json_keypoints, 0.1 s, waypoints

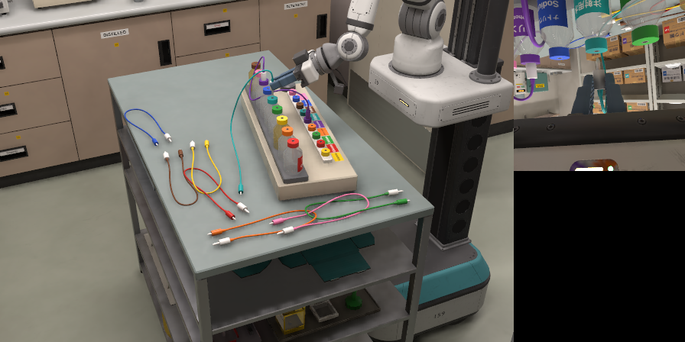R 563 82 192, 75 -45 -49, 52 86 1, 14. Base. Camera 1173 1487 924, -30 -78 -55, -92 38 -3
{"arm": {"points": [472.6, 135.9, 250.1, 553.9, 67.8, 191.5, 571.2, 96.6, 191.8]}, "base": [0.0, 0.0, 0.000]}

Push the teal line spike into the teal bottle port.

{"arm": {"points": [473.8, 135.7, 241.8, 558.7, 73.4, 183.3, 569.0, 90.5, 183.5]}, "base": [0.2, 0.0, 0.000]}
